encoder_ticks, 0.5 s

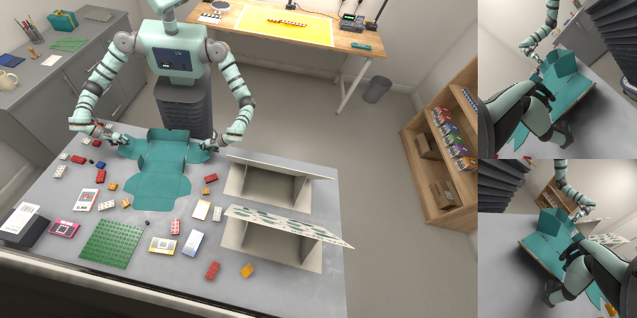R joints 41 44 -19 82 126 -101 -38, 509 -211 843, 0 18 -98, -2 98 18, 28, tips 13 11 90, 13 67 92, 5 37 62. L joints 37 40 -11 85 124 -108 -33, 500 224 843, 0 -18 -98, -1 98 -18, 29, tips 13 -11 91, 13 -68 91, 5 -37 63. Torso joints 219. Base. Camera 1166 348 1741, -57 3 -82, -5 100 7
2518,2547,1831,2982,3479,902,1618,28,13,11,90,13,67,92,5,37,62,2473,2508,1926,3011,3454,822,1674,29,13,-11,91,13,-68,91,5,-37,63,219,0,0,2048

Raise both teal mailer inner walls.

2522,2473,1797,2972,3387,959,1613,28,13,11,90,13,67,91,5,37,62,2473,2427,1905,3003,3355,861,1667,29,13,-11,91,13,-68,91,6,-36,62,219,0,0,2048
